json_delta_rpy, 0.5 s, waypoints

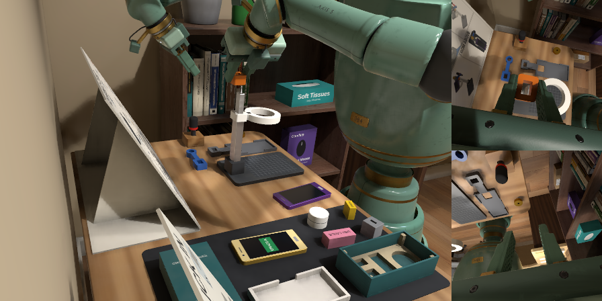R 484 -294 204, -60 1 -80, -1 -100 0, 36. L 468 -60 242, -2 -64 -77, -100 4 -1, 27. Base. Camera 837 647 432, -40 -81 -42, -90 42 5

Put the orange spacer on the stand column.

{"right": {"position": {"x": -0.3, "y": -0.5, "z": 0.1}, "rotation": {"roll": -0.1, "pitch": 0.8, "yaw": 0.0}}, "left": {"position": {"x": -12.9, "y": -4.6, "z": -1.6}, "rotation": {"roll": 0.0, "pitch": 0.1, "yaw": 1.8}, "grip": 0.14}, "base": {"forward": -0.2, "left": -0.2, "turn_left": 0.0}}
